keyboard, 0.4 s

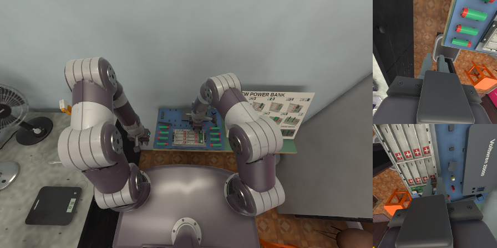R 61 784 421, 0 100 0, 2 0 100, 13. L -230 742 313, 0 100 0, 100 0 -3, 19. Base. Camera 1727, 0 86 50, 100 0 0

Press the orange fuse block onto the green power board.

R> d10 f4 s7 x6
